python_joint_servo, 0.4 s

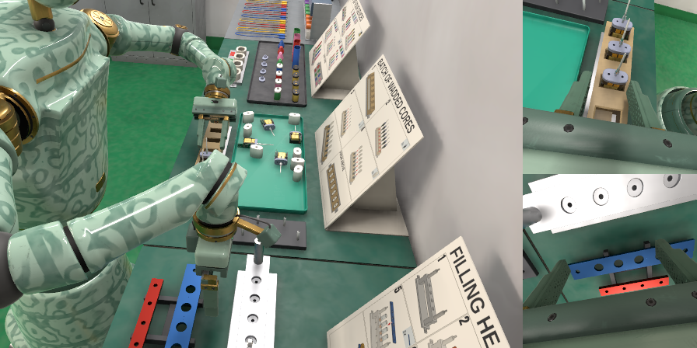R joints 97 64 -78 102 130 -120 79, 507 -355 100, 0 0 -100, 0 -100 0, 110. L joints 69 59 -67 124 -90 55 -57, 426 90 79, 1 -81 -58, -100 0 -2, 46. Torso joints 227. Base. Camera 581 -816 678, -2 80 -60, 100 6 5
right.servo_j([1.693, 1.112, -1.356, 1.786, 2.265, -2.097, 1.383])
right.gripper.move(0.110)
left.servo_j([1.206, 1.037, -1.170, 2.164, -1.576, 0.964, -0.990])
left.gripper.move(0.046)
torso.move(0.227)
base.move(0.000, 0.000, 0.000)

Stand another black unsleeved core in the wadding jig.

left.servo_j([1.553, 0.842, -1.341, 1.996, -1.874, 1.408, -0.886])
